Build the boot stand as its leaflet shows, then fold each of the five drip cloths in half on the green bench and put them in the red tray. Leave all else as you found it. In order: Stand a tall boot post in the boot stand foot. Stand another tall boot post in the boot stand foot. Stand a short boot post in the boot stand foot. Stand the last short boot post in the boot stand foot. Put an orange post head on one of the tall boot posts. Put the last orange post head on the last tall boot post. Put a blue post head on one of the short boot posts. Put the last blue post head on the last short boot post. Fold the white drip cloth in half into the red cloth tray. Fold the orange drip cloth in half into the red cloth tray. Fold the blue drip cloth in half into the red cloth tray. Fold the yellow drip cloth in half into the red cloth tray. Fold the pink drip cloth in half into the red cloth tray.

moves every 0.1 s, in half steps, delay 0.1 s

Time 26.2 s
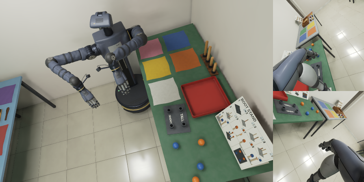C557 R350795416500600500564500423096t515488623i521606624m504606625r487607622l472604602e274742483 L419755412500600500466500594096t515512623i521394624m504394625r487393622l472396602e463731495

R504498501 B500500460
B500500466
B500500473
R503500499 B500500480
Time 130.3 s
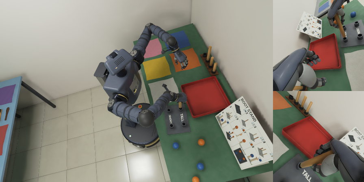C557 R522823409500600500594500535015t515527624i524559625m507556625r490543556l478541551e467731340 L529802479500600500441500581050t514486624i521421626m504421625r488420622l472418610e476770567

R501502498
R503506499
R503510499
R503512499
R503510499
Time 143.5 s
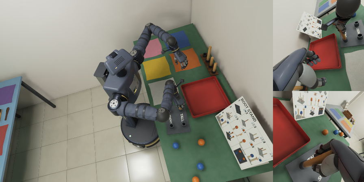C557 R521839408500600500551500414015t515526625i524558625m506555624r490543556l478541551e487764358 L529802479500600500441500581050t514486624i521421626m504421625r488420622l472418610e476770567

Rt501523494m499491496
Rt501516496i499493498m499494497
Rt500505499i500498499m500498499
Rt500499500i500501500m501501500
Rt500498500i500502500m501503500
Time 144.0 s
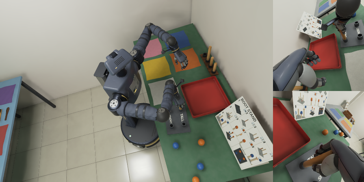C557 R521839408500600500551500414016t515526625i524559626m506555624r490543556l478541551e487764358 L529802479500600500441500581050t514486624i521421626m504421625r488420622l472418610e476770567

Rt501497500i499503500m500504500
Rt501496500i500505500m500506500r500500501
Rt500489499i500514500m500517501r500499502l500499501
Rt500487499i500515500m500517501r500498506l500498505
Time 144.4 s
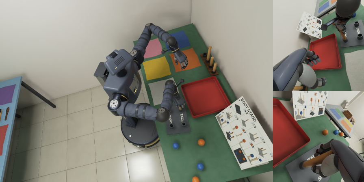C557 R522839408500600500551500414023t516522625i524562625m506559624r490543556l478541551e487764358 L529803479500600500441500581050t514486624i521421626m504421625r488420622l472418610e476770567

Rt500491499r500499504l500499504
Rt500499500r500498504l501499506
Rt500505500r500498504
Rm500501500l501499504
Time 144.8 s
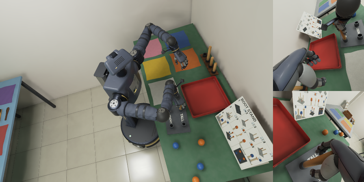C557 R522839408500600500551500414050t515512624i524577625m506576625r490541561l478540555e487764358 L529803479500600500441500581050t514486624i521421626m504421625r488420622l472418610e476770567

Rr500500502l500500502
Rr500500502
Rl500500501
Rr500500502
Rr500501501
Rt499501500
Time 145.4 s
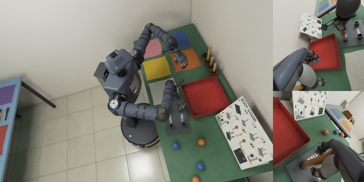C557 R521839408500600500551500414045t515516624i524577625m506577625r490540566l479539560e487764358 L529803479500600500441500581050t514486624i521421626m504421625r488420622l472418610e476770567

Lt501503501i500495501m500498501r500502500
Lt501512501i501487501m500490501r500516493l501507499
Lt501520500i502478500m501481501r501536474l504527490
Rt500500501 Lt500522498i503479498m502477500r502537455l506541471
Lt500516498m502482499r501522454l504533456
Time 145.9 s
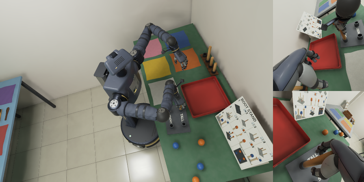C557 R522839408500600500551500414045t515517624i524577625m506577625r490540566l479539560e487764358 L529803479500600500441500581080t515500625i522403627m505408626r489447606l475437605e476770567

Ll502516461
Ll501503480
Lr501499497
R500498500 L502500501t500496501i500505501m500505500r501500498l501499497
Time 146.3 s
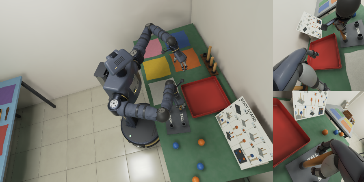C557 R522839408500600500551500414045t515517625i524577625m506577625r490540566l479539560e487764358 L529803479500600500441500581096t515512623i524395624m506394625r490460568l478462562e476770567

R500488500t500500499 L507500505500498500500t500487501i500512501m500512500
R500476500 L514500509500494500500t500485501i500513501m500512500r500500499
R500458500 L521500517500490500500t500487500i500511500m500512500
R500442500 L528500523500488500500t500489500i500510500m500512500
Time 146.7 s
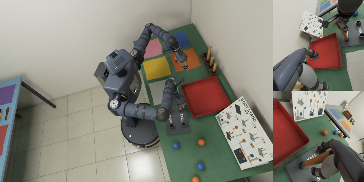C557 R521835408500600500551500414045t515517624i524577625m506577625r490540566l479539560e487763357 L531803481500600500439500579077t515499624i524407626m506405625r490460566l479461560e476770567

R500422500 L534500528500484500500t500487500i500510500m500512500
R499410497e487440495 L541502533500482500500t500493500i500510500m500512500
R500404496e479416499 L548502537500478500500t500495500i500509500m500505500
R499410491500494500500e473422492 L552502539500476500500t500497500i500504500m500505500
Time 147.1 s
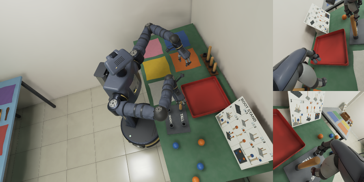C557 R522818408500600500551500414045t515517624i524577625m506577625r490540566l479539560e485754356 L539803487500600500430500571052t515487624i524419626m506420625r490460566l479461560e475770567

R499432474500482500500e468450466 L553502541501476498500i500503500m500503500
R498460454500472500500 L555502542501478498500t500497500
R499484440500468500500 L555500540500478500500t500495499i500504499m500503499r500500499l500500499
R497496439500466500500 L556500538502476501500t500498500i500501500m500501500r499500500l500500499
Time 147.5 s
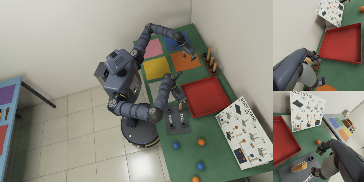C557 R521806401501600500563500423045t515517624i524577625m506577625r490540566l479539560e478742349 L551803497500600500419500558046t515484624i524423626m506423625r490460566l479461560e476770567

R498502442500466500500 L555500540503476499500l500501500
R498502444500466500500 L555502542501476498500i500498500m500499500r500500501l500500501
R496502443500466500500 L554502544501476498500
R497502441500466500500 L555502542500476500500
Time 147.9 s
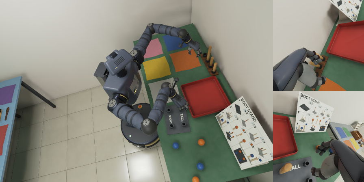C557 R521806389500600500581500441045t515517624i524577625m506577625r490540566l479539560e468744333 L563804505500600500410500543044t515482624i524424626m506424625r490460566l479461560e479769565

R499502440500466500500 L554500539500476500500
R499502440500466500500 L554502539501476498500
R498502442500466500500 L555502542501476498500
R496502443500466500500 L554502544500476500500
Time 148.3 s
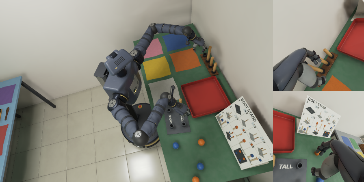C557 R521806376500600500593500464045t515517624i524577625m506577625r490540566l479539560e455748319 L575804514500600500403500526044t515483624i524423625m506424625r490460566l479461560e483769563

R498502442500466500500 L555500542501476498500
R498502442500466500500 L555502542501476498500e529488481
R498502442500466500500 L555502542503476499500
R498502442500466500500 L554502539501478498500
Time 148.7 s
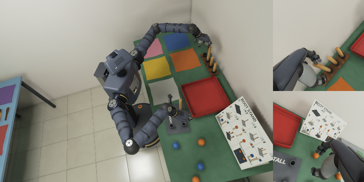C557 R520807364500600500599500488045t515517624i524577625m506577625r490540566l479539560e441753309 L586805524500600500400500508044t515483624i524423625m506424625r490460566l479461560e489767560

R498502442500466500500 L551508534500482500500
R498500442500466500500 L547512528500486500500
R498500442500466500500 L540516517501492498500
R497502441500466500500 L533516510501496498500
